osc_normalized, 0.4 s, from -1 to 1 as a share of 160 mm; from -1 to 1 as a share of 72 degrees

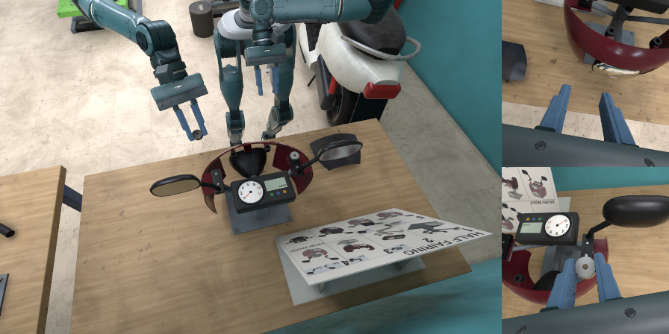R 588 -306 326, 68 17 -71, 24 -97 0, 22. L 428 -82 258, 64 -3 -77, -5 -100 0, 36. Base. Camera 947 -269 786, -46 12 -88, 24 97 1

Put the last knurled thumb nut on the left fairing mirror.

[0.030, 0.044, -0.367, 0.000, -0.001, 0.029, 1.00, 0.000, 0.000, 0.000, 0.000, 0.000, 0.000, 0.34, 0.000, 0.000, 0.000]
